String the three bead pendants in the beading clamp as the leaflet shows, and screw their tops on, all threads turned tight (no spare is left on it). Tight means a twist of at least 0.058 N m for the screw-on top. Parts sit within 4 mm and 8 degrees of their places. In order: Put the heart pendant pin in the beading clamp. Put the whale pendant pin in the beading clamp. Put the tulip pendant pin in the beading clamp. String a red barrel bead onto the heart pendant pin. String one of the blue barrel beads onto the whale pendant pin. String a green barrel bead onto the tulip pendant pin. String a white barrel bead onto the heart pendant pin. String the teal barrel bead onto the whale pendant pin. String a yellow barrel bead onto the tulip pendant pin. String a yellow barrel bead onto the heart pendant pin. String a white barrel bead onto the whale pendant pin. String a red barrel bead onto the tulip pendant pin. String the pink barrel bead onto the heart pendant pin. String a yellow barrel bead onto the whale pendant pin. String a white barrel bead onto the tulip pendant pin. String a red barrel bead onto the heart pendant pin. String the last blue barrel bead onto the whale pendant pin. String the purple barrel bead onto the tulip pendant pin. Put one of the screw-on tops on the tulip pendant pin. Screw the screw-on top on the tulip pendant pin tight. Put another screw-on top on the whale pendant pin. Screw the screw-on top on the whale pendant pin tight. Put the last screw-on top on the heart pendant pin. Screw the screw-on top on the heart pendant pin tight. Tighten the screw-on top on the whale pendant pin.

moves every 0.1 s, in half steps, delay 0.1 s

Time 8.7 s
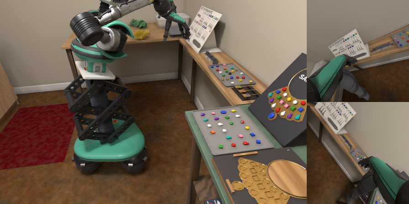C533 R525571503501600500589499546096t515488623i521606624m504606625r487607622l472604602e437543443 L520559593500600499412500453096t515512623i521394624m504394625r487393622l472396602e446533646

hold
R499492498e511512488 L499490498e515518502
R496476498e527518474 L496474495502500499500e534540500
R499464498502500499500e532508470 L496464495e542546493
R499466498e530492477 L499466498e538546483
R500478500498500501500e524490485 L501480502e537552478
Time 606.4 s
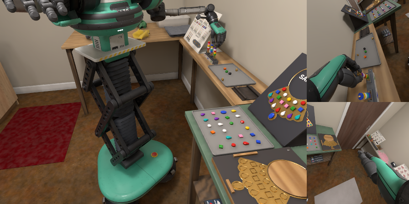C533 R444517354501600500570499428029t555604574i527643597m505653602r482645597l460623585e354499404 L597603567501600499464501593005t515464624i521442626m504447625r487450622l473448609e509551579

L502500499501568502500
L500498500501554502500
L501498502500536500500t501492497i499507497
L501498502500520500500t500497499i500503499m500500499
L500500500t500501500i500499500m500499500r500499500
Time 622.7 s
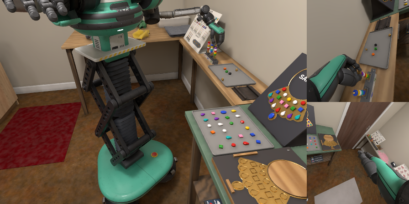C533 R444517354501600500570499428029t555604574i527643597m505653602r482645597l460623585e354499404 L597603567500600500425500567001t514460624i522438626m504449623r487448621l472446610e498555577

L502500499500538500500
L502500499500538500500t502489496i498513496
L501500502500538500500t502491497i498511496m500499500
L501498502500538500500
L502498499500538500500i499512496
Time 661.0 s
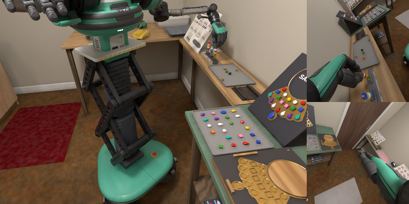C533 R444517354501600500570499428029t555604574i527643597m505653602r482645597l460623585e354499404 L598603567501600499470501595002t518463624i521440626m504451623r487450622l472448609e513551577

L500500500501536502500m500499500
L502500499500530500500
L502498499500520500500t496488496
L500498500500510500500
L500498500500504500500
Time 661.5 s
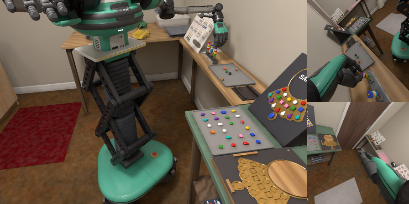C533 R444517354501600500570499428029t555604574i527643597m505653602r482645597l460623585e354499404 L598603566501600499496501600000t517461623i523441626m504451623r487450622l472448609e519549577

hold
L500500500
hold
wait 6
L498500504500502500500t497491496i498513495
L497500508t499496498i499506498
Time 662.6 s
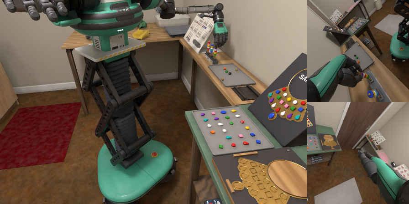C533 R444517354501600500570499428029t555604574i527643597m505653602r482645597l460623585e354499404 L597603567501600499498501600000t516461624i523441626m504451623r487450622l472448609e520549577

Lt500501500i500499500m500499500
L500500503t500501500r500499500l500499500
Lt500502500i500499499m500497500r500497500l500497500
Lt500502500i500499499m500497500r500496500l500496500
Lt500505500i500497499m500493500r500494500l500494500
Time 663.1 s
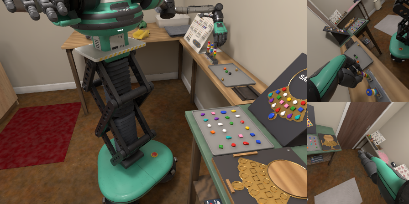C533 R444517354501600500570499428029t555604574i527643597m505653602r482645597l460623585e354499404 L597603567501600499498501600006t516464623i523437626m504450622r487448622l472446609e520549577

Lt500509500i499493499m500487501r500487500l500489500
L500498500t499508501m500486502
Li498497500m500489502r500491500l500492500
Li499501501m500495502r500495500l500494500
Li499502500
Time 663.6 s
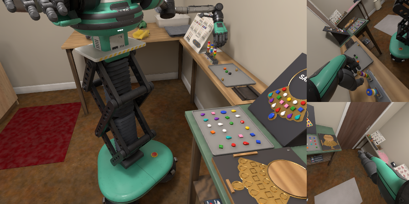C533 R444517354501600500570499428029t555604574i527643597m505653602r482645597l460623585e354499404 L597603567501600499498501600026t515473624i522431625m504434625r487434622l472433609e520549577

hold
hold
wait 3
L500500500500484500500
L499500498500468500500
L496500498500448500500e446516508
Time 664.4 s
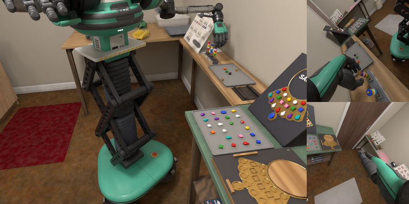C533 R444517354501600500570500428029t555604574i527643597m505653602r482645597l460623585e354499404 L597603567501600499490501599025t515473624i521433625m504433625r487432622l472431609e516550577

L497498497500432500500
L499498498500424500500
L499500498500422500500t500497500i500502500m500503500r500503500l500503500
L499500498500422500500t500494500i500504500m500505500r500505500l500505500
L500500497500426500500m500505500r500505500l500505500
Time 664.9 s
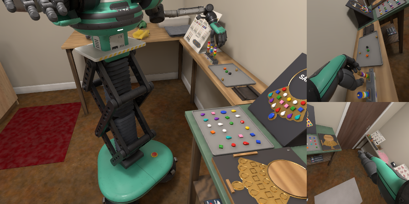C533 R444517354501600500570500428029t555604574i527643597m505653602r482645597l460623585e354499404 L597603567500600500431500573023t515472624i521434625m504435625r487434622l472432609e498556577

L500498497499442498500t500495500i500504500m500505500r500505500l500505500
L500500497499460498500t500496500i500504500m500505500r500505500l500505500
L500500500500478500500t500496500i500504500m500505500r500505500l500505500
Lt500495500i500504500m500505500r500505500l500505500
Lt500500499i500499500m500505500r500505500l500505500
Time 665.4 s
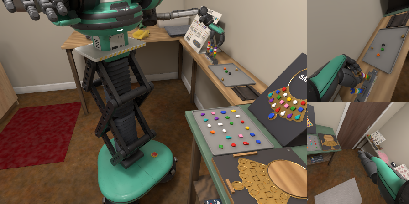C533 R444517354501600500570500428029t555604574i527643597m505653602r482645597l460623585e354499404 L597603567500600499408501539009t515465625i521439625m504443626r487442622l472440609e492558575

Lm500506500r500505500l500505500
Lt500495498i500503499m500501499
Lt501489497i499506498m500501498
Li499506499
L500500500500506500500t501492498m500501499
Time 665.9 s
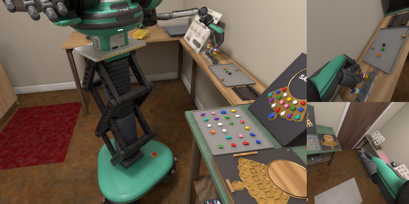C533 R444517354501600500570499428029t555604574i527643597m505653602r482645597l460623585e354499404 L597603567500600499408500540005t515463624i521439625m504446625r487447622l472446609e492558575

L498500501500516500500t501492498i500507498
L498500501500526500500t501490497i500509497m500502499
L500502500500534500500t501489497i500510497
L502500499500536500500
L500500500500538500500m500501500
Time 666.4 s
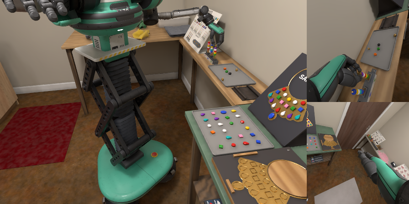C533 R444517354501600500570499428029t555604574i527643597m505653602r482645597l460623585e354499404 L597603567501600500419501559003t516461624i522439626m504447624r487447622l472446609e496556577

L500500500500538500500t500489496i499510497
L501500502500538500500
L503500500501538502500
L502500499501538502500i499511496
L500500500500538500500
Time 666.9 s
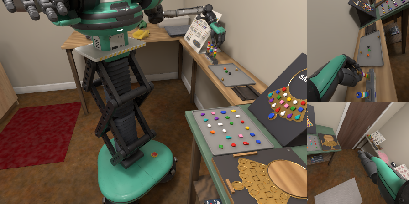C533 R444517354501600500570499428029t555604574i527643597m505653602r482645597l460623585e354499404 L597603567500600500445500583003t516460624i522438626m504448624r487447622l472446609e505554578

L500500500500538500500
L503500500500538500500
L503500500498538501500t498489496i499513496m500498501
L502500499498538501500t498489496r500501500
L500500500500536500500e534480502
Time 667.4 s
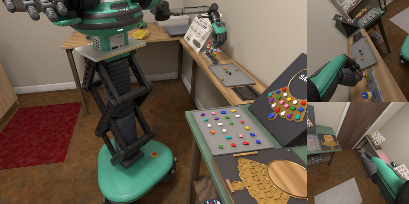C533 R444517354501600500570499428029t555604574i527643597m505653602r482645597l460623585e354499404 L597603567501600499478501597001t517460623i522438626m504449624r487447622l472446609e515550577

L500498500500528500500t497489496i499514495
L500498500501520502500t497488496i499515495
Lt497488495
Li498516495m500499501
hold
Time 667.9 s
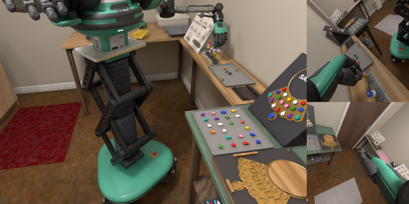C533 R444517354501600500570499428029t555604574i527643597m505653602r482645597l460623585e354500403 L597603567500600499497501600000t516458623i522437626m504449624r487448622l472446609e519548577

hold
Li499514495
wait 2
Li498516494
hold
L500500503502502499500t499494498i499509497
L500500506500506497500t500499500i500501500m500499500
L499500508t500501500i501499500r500499500l500499500
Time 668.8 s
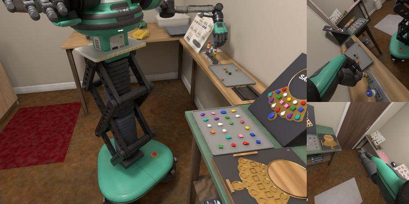C533 R444517354501600500570499428029t555604574i527643597m505653602r482645597l460623585e354500403 L597603567501600499498501600001t516459623i522437626m504449624r487448622l472446609e519548577

Lt500501500i500499500m500498500r500498500l500498500
Lt500502499i500499499m500497500r500497500l500497500
Lt500503500i500498500m500496501r500496500l500496500
Lt499509500i499494499m500487501r500492499l500489500
Lt499511501i499493499m500484501r500487500
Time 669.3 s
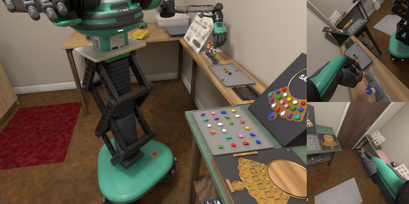C533 R444517354501600500570499428029t555604574i527643597m505653602r482645597l460623585e354500403 L597603568501600499499501600010t516463623i522432626m504444625r487443621l472440609e519548577

Li499497499m500489500r500491500l500492500
Lt500505501i499501500m500496500r500493501l501495500
Li500504500r500498500
Lt500502500i500504500
Lt500501500l500499500
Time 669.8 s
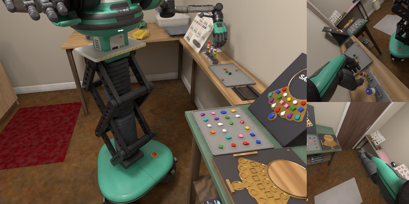C533 R444517354501600500570499428029t555604574i527643597m505653602r482645597l460623585e354500403 L597603568501600499499501600025t515472624i521432625m504433625r487433622l473431609e519547577

hold
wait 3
L499500498500484500500
L496498498500464503500
L495500497500444503500
L495500497500430500500
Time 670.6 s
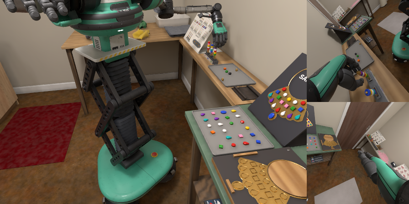C533 R444517354501600500570500428029t555604574i527643597m505653602r482645597l460623585e354500403 L597603568500600499481500598025t515473624i521433625m504433625r487433621l473431609e513550578

L495498497500424500500
L496498495500424500500t500498500i500502500m500502500r500503500l500503500e425516499
L499500496502424499500t500495500i500505500m500504500r500505500l500505500
L497500497502426499500
L497500497499442498500t500496500i500505500m500504500r500505500l500505500
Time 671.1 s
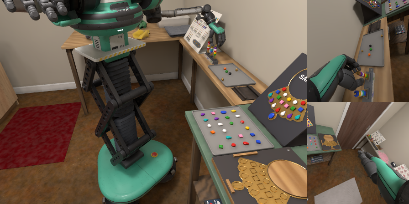C533 R444517354501600500570500428029t555604574i527643597m505653602r482645597l460623585e354499404 L596603567500600500422499562020t515470624i521436625m504436625r487436622l473434609e494555577

L500500497499460498500t500496500i500505500m500504500r500505500l500505500
L502500499500478500500t500496500i500505500m500504500r500505500l500505500
Lt500496500i500505500m500504500r500505500l500505500
Lt500496500i500505500m500504500r500505500l500505500
Lt500501500i500501500m500504500r500505500l500505500
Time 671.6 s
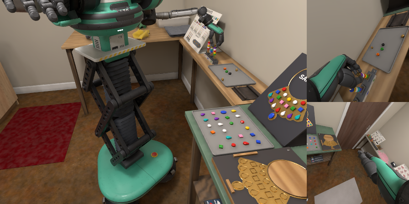C533 R444517354501600500570500428029t555604574i527643597m505653602r482645597l460623585e354499404 L596603567500600500408500540009t515465624i521442626m504441625r487444622l472441609e491556576

Lt500501500m500502501r500505500l500505500
Lt501493498i499504499m501500500r500502500l500503500
Lt501485496i499507498m501501499
hold
L500500500499506498500i499509497m500504498r500501500l500501500
